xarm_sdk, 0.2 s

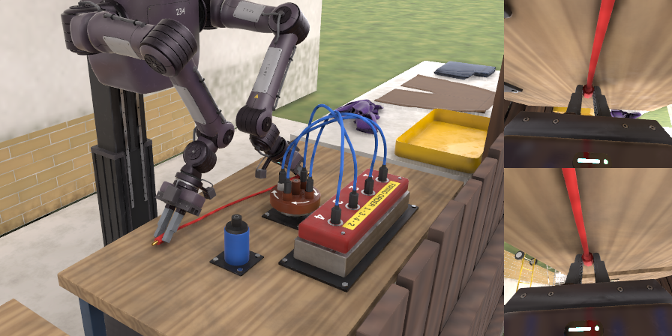R 343 -280 882, -1 -67 -74, 100 -4 1, 17. L 434 209 883, 21 64 -74, -96 29 -2, 17. Base. Camera 1112 -1008 1534, -52 74 -42, 82 58 1
right.set_servo_cartesian([342.6, -280.1, 882.4, 178.9, 41.8, 87.1])
right.set_gripper_position(134)
left.set_servo_cartesian([434.4, 208.7, 882.8, -178.3, 42.5, -105.8])
left.set_gripper_position(134)
base.move(0.0, 0.0, 0.0)

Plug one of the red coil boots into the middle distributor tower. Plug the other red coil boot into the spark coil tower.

right.set_servo_cartesian([343.6, -276.7, 899.2, 176.9, 34.5, 84.1])
right.set_gripper_position(3)
left.set_servo_cartesian([433.5, 203.9, 899.7, -174.1, 36.4, -99.4])
left.set_gripper_position(3)
base.move(0.1, 0.0, 0.0)
